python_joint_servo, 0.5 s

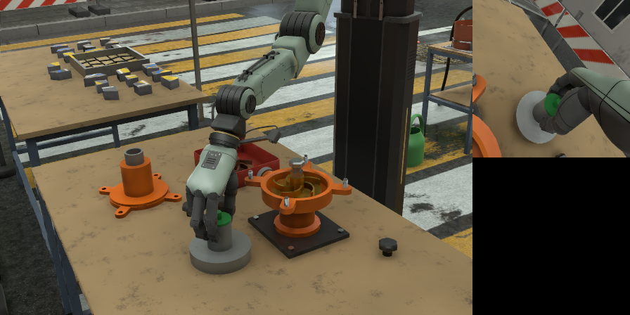R joints -11 40 43 1 -45 -1, 812 162 854, 1 0 -100, 98 21 1, 49, tips 19 22 149, 31 90 150, 8 89 150, -13 48 79. Torso joints 734. Base. Camera 1483 853 1440, -66 -62 -41, -67 74 -5
arm.servo_j([-0.189, 0.701, 0.745, 0.013, -0.793, -0.026])
arm.gripper.move(0.049)
arm.move_thumb(0.019, 0.022, 0.149)
arm.move_index(0.031, 0.090, 0.150)
arm.move_middle(0.008, 0.089, 0.150)
arm.move_ring(-0.013, 0.048, 0.079)
torso.move(0.734)
base.move(0.000, 0.000, 0.000)

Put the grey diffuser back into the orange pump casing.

arm.servo_j([-0.189, 0.679, 0.830, 0.012, -0.854, -0.025])
arm.gripper.move(0.030)
arm.move_thumb(0.022, 0.055, 0.140)
arm.move_index(0.029, 0.072, 0.147)
arm.move_middle(0.008, 0.073, 0.145)
arm.move_ring(-0.013, 0.048, 0.073)
